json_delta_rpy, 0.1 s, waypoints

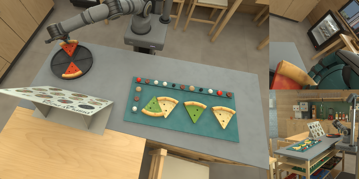R 329 -437 62, -6 -3 -100, -88 -47 6, 13, tips 12 27 104, 18 52 105, 3 52 105. Base. Camera 880 163 763, -40 -11 -91, -24 97 -1

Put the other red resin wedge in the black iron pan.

{"arm": {"position": {"x": 2.5, "y": 1.1, "z": -17.0}, "rotation": {"roll": -0.3, "pitch": 0.4, "yaw": 0.5}, "grip": 0.01, "thumb": {"thumb_x": 3.0, "thumb_y": 19.0, "thumb_z": -7.0}, "index": {"index_x": -0.1, "index_y": -11.3, "index_z": -4.5}, "middle": {"middle_x": 0.2, "middle_y": -5.4, "middle_z": -2.4}}, "base": {"forward": 0.0, "left": -1.0, "turn_left": 0.0}}
